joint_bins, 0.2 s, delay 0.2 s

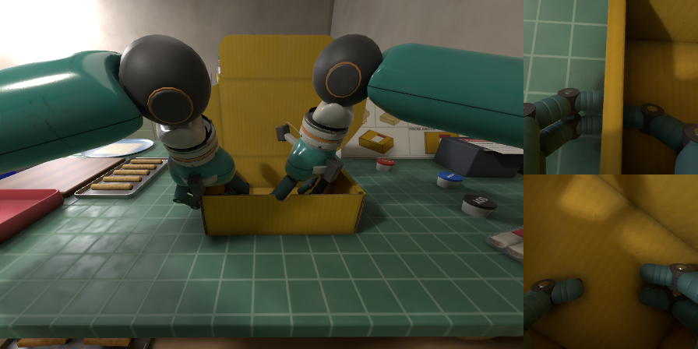R joints 67 38 -51 104 48 -86 119, 512 -60 5, 29 15 -94, 62 -78 7, 46, tips 0 -32 129, 12 32 130, -12 31 130. L joints 63 37 -53 114 27 -95 162, 506 84 15, 51 1 -86, 1 -100 0, 5, tips 0 11 127, 12 -11 129, -12 -11 129. Torso joints 433. Base. Head 0 26. Camera 193 0 220, 90 0 -43, 0 -100 0

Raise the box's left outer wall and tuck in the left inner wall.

129 128 128 128 128 128 128 124 128 128 128 128 128 128 128 128 128 123 124 129 127 116 129 126 0 128 128 129 128 128 128 128 128 128 127 128 128 128 128 128
